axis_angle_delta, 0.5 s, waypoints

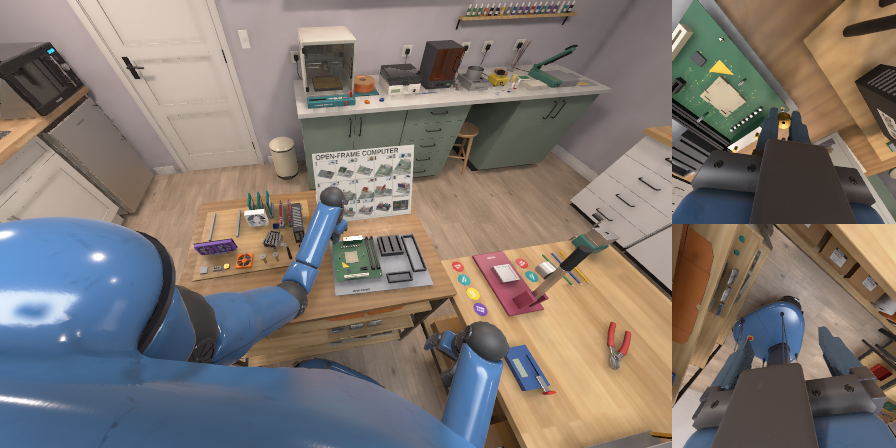R 300 -239 891, 0 0 -100, -26 -97 0, 94. L 559 203 918, 1 0 -100, 36 93 1, 19. Base. Head 20 52. Camera 101 25 1639, 58 21 -79, 34 -94 0

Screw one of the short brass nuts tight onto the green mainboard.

right position: 0.0 0.0 0.1
left position: 0.1 -0.2 -0.5; rotation: -0.06 0.16 0.99 3.0; gripper: 0.0
base: 0.0 0.0 0.0
head: -0.1 0.0
